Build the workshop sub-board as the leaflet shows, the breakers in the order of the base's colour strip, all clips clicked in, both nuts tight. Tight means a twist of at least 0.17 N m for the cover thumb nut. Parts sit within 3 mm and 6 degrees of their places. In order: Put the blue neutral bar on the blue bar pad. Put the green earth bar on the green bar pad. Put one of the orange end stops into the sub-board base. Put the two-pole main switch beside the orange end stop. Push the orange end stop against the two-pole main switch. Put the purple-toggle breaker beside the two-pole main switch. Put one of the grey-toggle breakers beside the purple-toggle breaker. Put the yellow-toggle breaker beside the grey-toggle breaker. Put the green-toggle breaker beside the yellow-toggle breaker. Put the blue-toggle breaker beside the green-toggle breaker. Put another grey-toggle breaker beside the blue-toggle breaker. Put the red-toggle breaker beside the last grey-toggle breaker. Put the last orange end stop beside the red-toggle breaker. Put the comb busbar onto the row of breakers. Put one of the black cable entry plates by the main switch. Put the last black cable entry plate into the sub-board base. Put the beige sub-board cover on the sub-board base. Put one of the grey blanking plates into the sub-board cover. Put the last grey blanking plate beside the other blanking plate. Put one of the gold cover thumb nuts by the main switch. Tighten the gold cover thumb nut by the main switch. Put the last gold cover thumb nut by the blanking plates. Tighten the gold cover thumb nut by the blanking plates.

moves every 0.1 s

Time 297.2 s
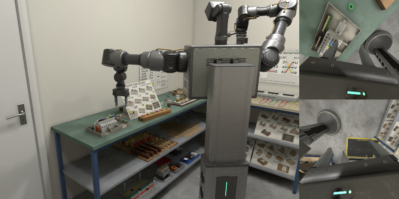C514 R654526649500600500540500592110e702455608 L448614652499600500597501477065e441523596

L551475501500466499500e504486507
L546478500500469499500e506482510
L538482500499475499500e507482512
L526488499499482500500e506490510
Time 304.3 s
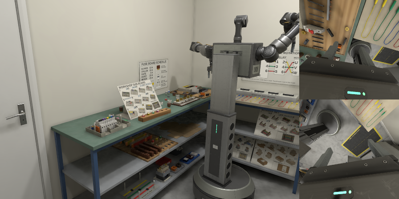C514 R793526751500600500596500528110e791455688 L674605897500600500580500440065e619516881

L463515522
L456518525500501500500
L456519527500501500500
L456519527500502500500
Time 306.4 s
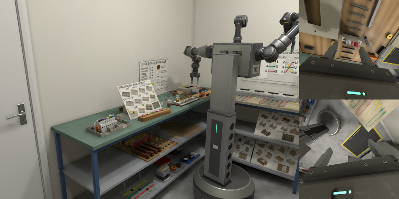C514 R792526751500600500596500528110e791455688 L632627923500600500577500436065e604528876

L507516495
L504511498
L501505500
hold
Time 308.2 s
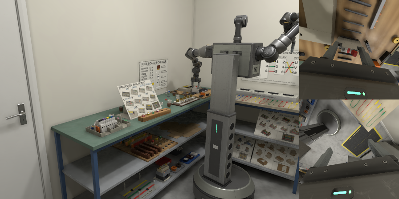C514 R792526751500600500596500528110e791455688 L633640921500600500577500436065e609533878

L500500500500500500460
L500499500500500500460
L500499500500500500460
L500499500500500500490
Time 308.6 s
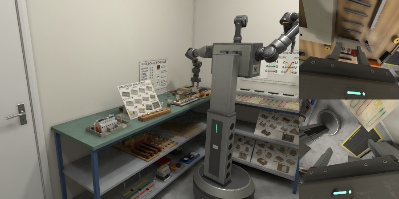C514 R792526751500600500596500528110e791455688 L633640921500600500577500436044e609533878

L500500499500500500490
L500500499500500500490
hold
L500499500
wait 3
L501492500
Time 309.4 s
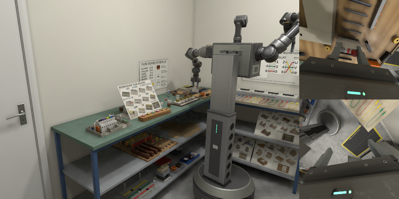C514 R792526751500600500596500528110e791455688 L633640921500600500577500436044e609533878

L501482500500501500500
L501467500
L500455499
L500446499
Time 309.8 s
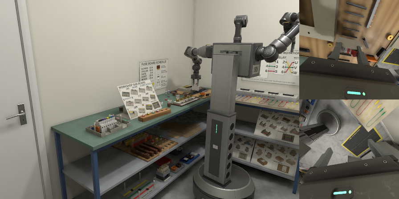C514 R792526751500600500596500528110e791455688 L634629922500600500576500435044e604529876

L502445496
L511457483499505501500
L521471469499511501500
L529487457499515500500e491494495
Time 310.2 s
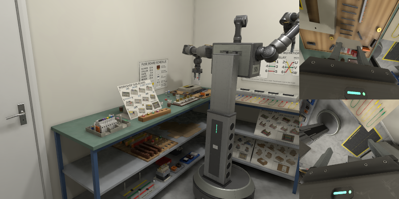C514 R792526751500600500596500528110e791455688 L637611916500600500572500431044e599524874

L532495453500516500500
L534499450500516500500
L534501450499516500500
L534501450499516500500
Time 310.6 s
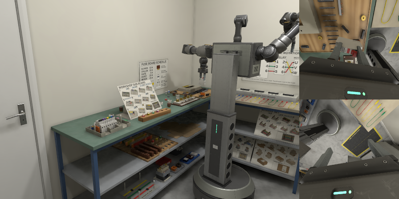C514 R792526751500600500596500528110e792455688 L650610897500600501555501417044e598523874

L533501451499516500500
L531500455499515499500e520494508
L527500460499514499500
L520500470499510500500
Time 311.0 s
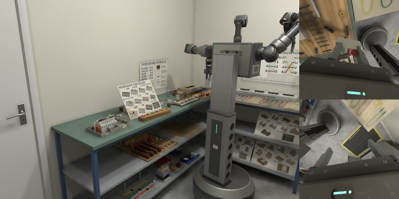C514 R792526751500600500596500528110e791455688 L661610882500600501539501408044e605521877

L513500479499506500500
L506500491
L502500497
hold
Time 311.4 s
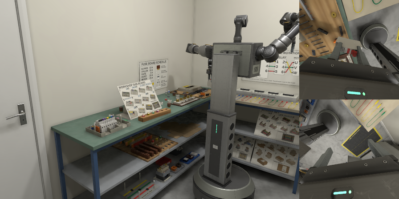C514 R792526751500600500596500528110e791455688 L665610875500600500532500405044e609521878

L500500500500501500500
hold
hold
hold
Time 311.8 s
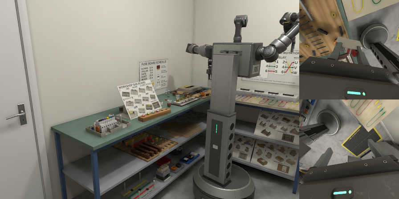C514 R792526751500600500596500528110e791455688 L665610875500600500532500405044e609521878

B499500500
B496500501
B492500502
B487500504
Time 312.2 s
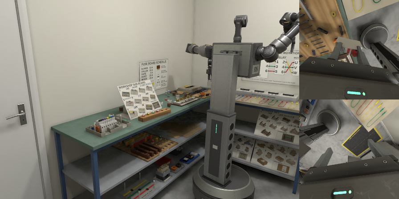C514 R792526751500600500596501528110e790455687 L664611874500600500532500405044e608521877

L498499498 B482500505
B477500506
B473500507
B469500508
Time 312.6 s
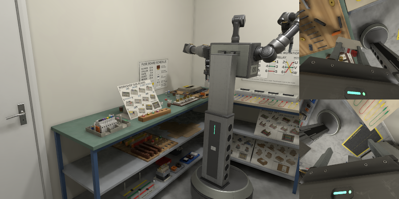C514 R784526747500600500595500530110e785455683 L655610867500600500533500406044e598521870

B465500509
B461500510
B457500512
B453499513
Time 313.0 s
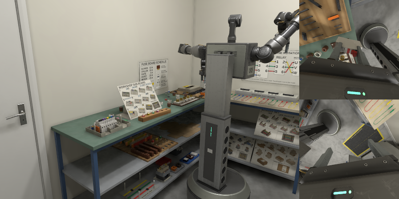C514 R773526739500600500595501533110e774455675 L640611856500600500536500407044e583521857

B449499514
B445499514
B442499514
B439499516
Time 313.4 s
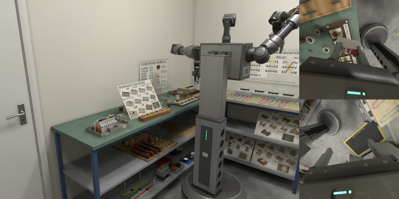C514 R758526730500600500593500536110e760455665 L621611842500600500539500408044e562521838

B436499516
B434499517
B431499518
B429499519
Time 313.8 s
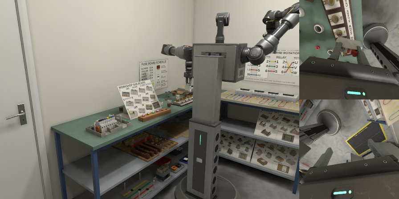C514 R736526713500600500591500541110e744455650 L593610818500600500544500410044e536521814

B426499519
B425499520
B424498520
B424498521
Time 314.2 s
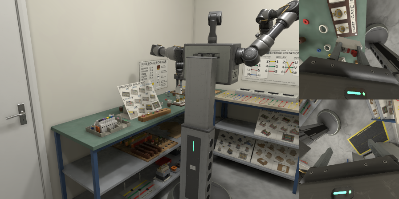C514 R714526696500600500589500546110e726455633 L565610792500600500549500413044e510521784

L500499500 B421498520
B420499519
B420499520
B421498521
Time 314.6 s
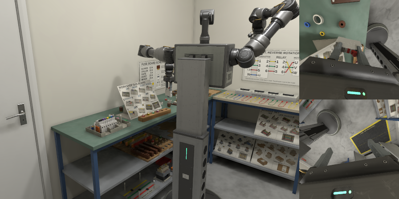C514 R693526675500600500586500551110e708455614 L538610763500600500554500416044e483521752

B420498522
R500500501 L500500500 B421498520
B422498519
B422498520
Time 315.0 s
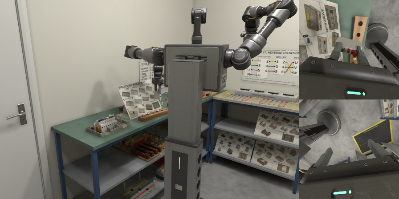C514 R672526655500600500582500557110e691455594 L512610732500600500560500420044e458521717

B424499519
B424499518
R501500498 L501499499 B428499519
R501500500 B430498520
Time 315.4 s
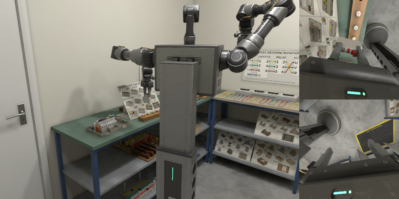C514 R654526632500600500579500561110e676455573 L490610701500600500564500423044e437521684

B432499518
R501501502 B433499516
B436499515
B438499517
